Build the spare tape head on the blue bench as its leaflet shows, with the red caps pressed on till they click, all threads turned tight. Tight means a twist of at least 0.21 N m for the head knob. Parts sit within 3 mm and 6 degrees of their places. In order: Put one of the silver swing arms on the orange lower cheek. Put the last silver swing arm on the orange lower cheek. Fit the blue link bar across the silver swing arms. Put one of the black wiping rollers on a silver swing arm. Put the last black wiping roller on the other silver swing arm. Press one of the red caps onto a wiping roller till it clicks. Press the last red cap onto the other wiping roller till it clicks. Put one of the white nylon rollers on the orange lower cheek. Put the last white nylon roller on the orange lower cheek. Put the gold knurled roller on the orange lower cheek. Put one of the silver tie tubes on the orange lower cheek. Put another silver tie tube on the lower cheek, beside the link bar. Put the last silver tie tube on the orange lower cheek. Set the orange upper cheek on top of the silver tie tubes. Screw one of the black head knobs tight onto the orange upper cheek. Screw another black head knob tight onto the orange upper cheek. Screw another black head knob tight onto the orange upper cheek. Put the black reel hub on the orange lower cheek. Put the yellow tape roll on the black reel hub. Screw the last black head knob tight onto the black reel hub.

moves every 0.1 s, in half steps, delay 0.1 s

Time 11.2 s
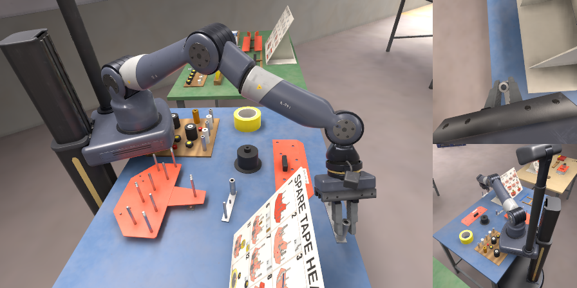C538 R557630334502588452400500495018e490546402

R496390503
R494398511500498500500
R481428540500490500500
R464468571500484500500
R455490589500480500500
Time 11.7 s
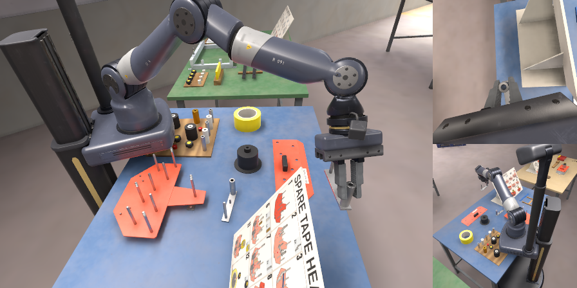C538 R554606339505588452400500490018e483530406

R454504595502478501500
R454508595502476501500
R453508597502476501500
R452510594502478501500
R453510593502478501500
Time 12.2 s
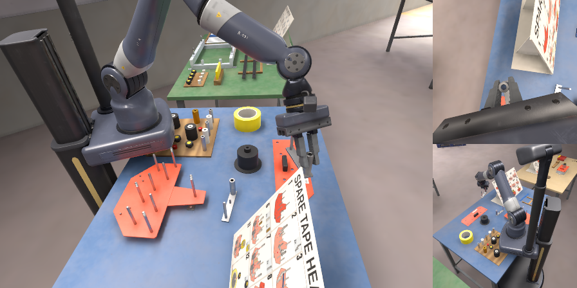C538 R542608365515588454405500469018e471508420

R454510595502476501500
R454510595500476500500
R452510594500478500500
R452510594502478501500
R455510594502478501500
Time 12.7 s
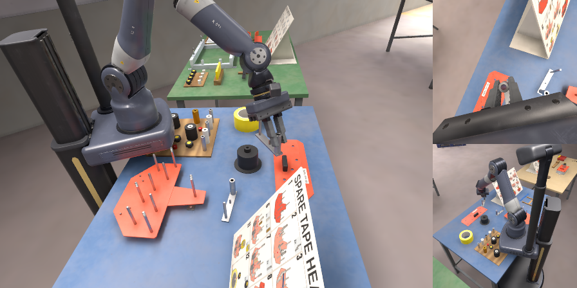C538 R529611391525588458414500449018e461498432

R454510595502476501500
R454510595502476501500
R454510595502476501500
R455510594500478500500
R454512595500478500500
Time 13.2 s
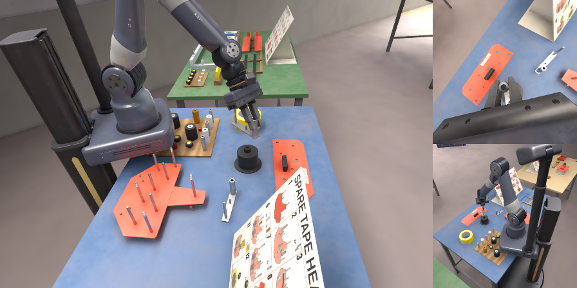C538 R516614417533588465428500431018e451492442

R455512594502478501500
R455512592502478501500
R463508578500480500500
R472508560500484500500
R485504533502492501500
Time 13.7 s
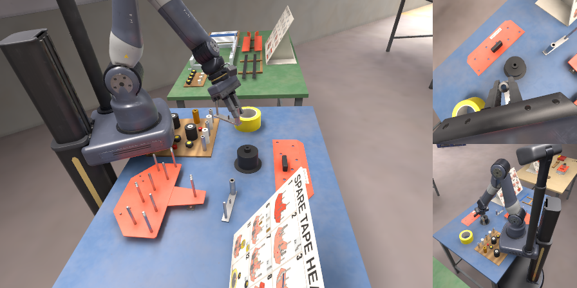C538 R505616441539587472443499418018e445489451

hold
hold
hold
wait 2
R501500498
R501502498
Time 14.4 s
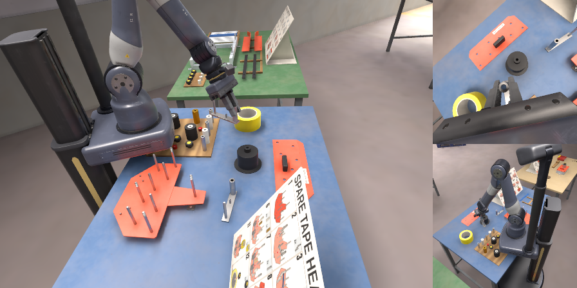C538 R504617444540588473445500417018e444489452

hold
hold
hold
B496500500
B486499499
B472498497
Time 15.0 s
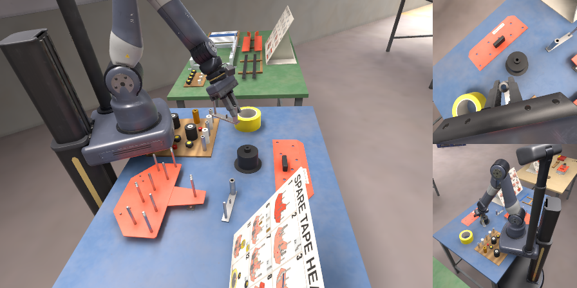C538 R504617443539588473444500417018e444489452

B458496495
B448496495
B443495494
B444496494
B446496495
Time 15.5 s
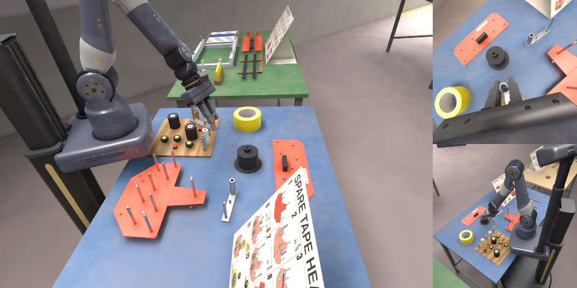C538 R481617434539588473443500418018e422489443

B454496496
B465497496
B479498498
B492498499
B494493498
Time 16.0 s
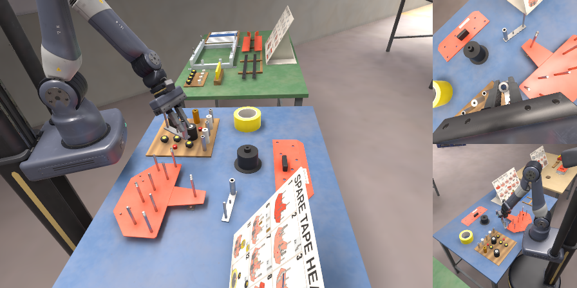C538 R460617425539588472442500419018e401489436

B487484495
B478474492
B470466490
B466460488
B462455487
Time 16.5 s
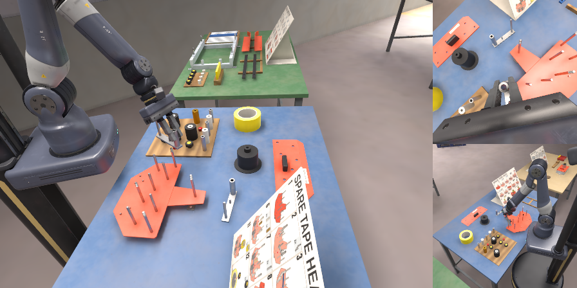C538 R454617411538588471440500420018e395489422

B460454487
B459453486
B461455486
B464458488
B470465490
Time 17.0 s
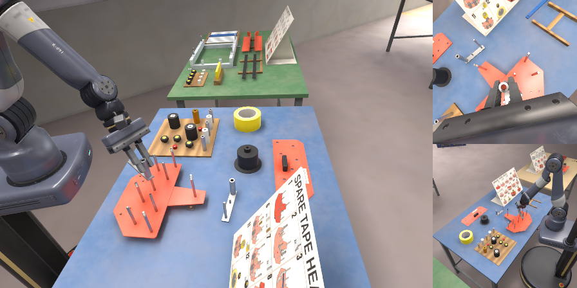C538 R437617377537588469436500423018e379489392

B477473492
B484481494
B492490497
hold
hold
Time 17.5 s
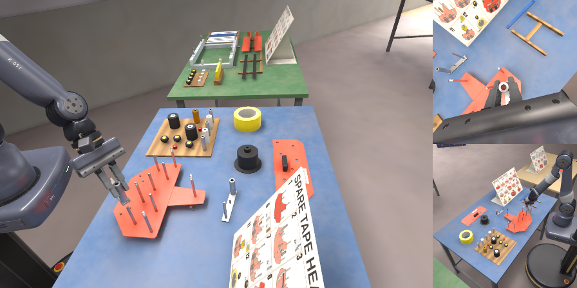C538 R427617359536588468434500425018e370489376

hold
hold
R495516502
R491532504500498500500
R494534503
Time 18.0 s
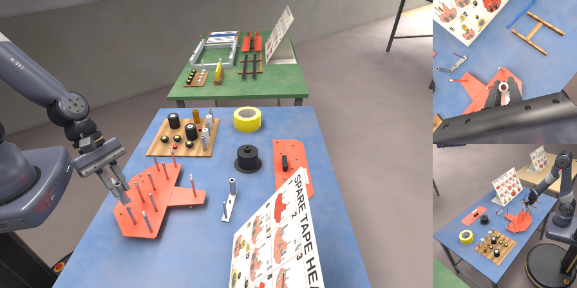C538 R427619359536588468434500425018e371490376

R495528502503498499500
R496524500
R496526500
R498540499
R500556500
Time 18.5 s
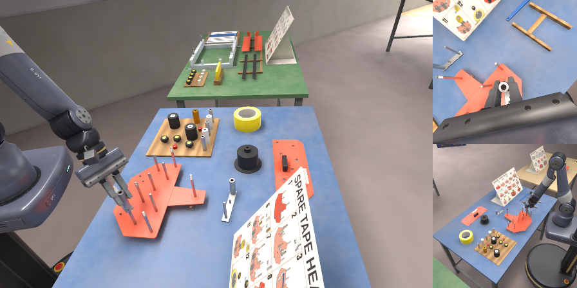C538 R426627360537588469435501424018e381494376

R500562500
R500558500
R498544499
R498526499
R498510499
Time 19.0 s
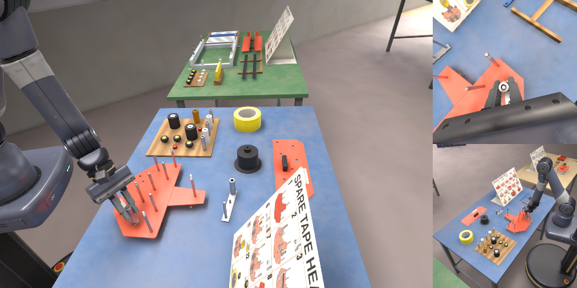C538 R426642360536588469435500424018e399506378

hold
hold
R498500499500500500510
R498500499500500500508
hold
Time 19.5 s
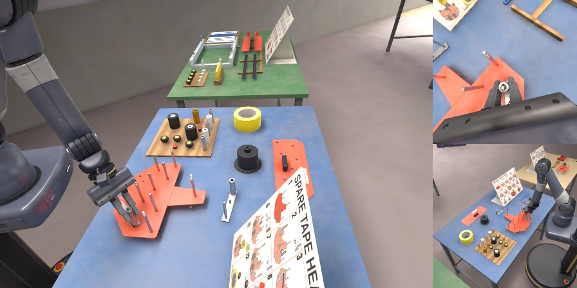C538 R426644360536588469435500424020e401507378

hold
R500494500
R500470500
R498440499
R498420499
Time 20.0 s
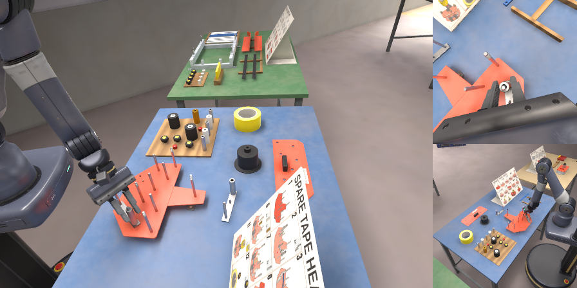C538 R426641360536588469435500424026e398505378

R503414499499500502500
R519430508502496505500
R542454518505490507500
R558470524509486509508
R574478531509482514500
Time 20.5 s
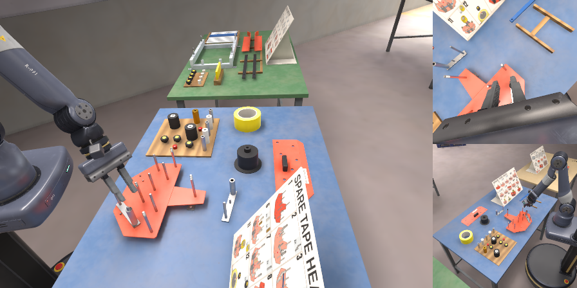C538 R431622362535589472438500422026e377492376

R585486536509478516500
R589494541511478517500
R590496539512478516500
R592498540509476516500
R588498538508476515500
